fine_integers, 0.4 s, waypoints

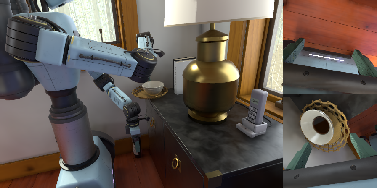R 438 165 706, 16 33 -93, -37 -85 -37, 90. L 293 19 362, 0 0 -100, 0 -100 0, 110. Camera 197 -754 955, 18 91 -36, 97 -23 -8
43795,16546,70629,-27120,5737,-1334,8993,29280,1945,36214,31410,5,-3,11000

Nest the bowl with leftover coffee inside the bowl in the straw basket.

43351,15866,72579,-27120,5737,-1333,10993,29283,1942,36229,31412,5,-3,11000
